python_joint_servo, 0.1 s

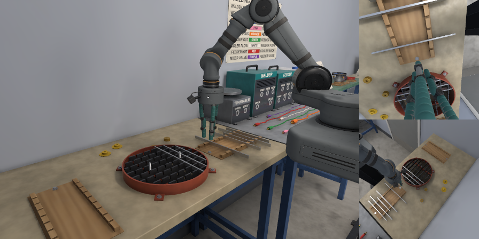R joints 27 -60 31 113 -11 42 82, 489 111 86, 1 0 -100, -86 -50 0, 28. Torso joints 793. Base. Camera -124 810 440, 72 -63 -30, -66 -75 -1
arm.servo_j([0.480, -1.048, 0.534, 1.979, -0.194, 0.725, 1.431])
arm.gripper.move(0.028)
torso.move(0.793)
base.move(0.000, 0.000, 0.000)

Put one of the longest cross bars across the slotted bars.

arm.servo_j([0.552, -1.021, 0.526, 2.021, -0.185, 0.694, 1.348])
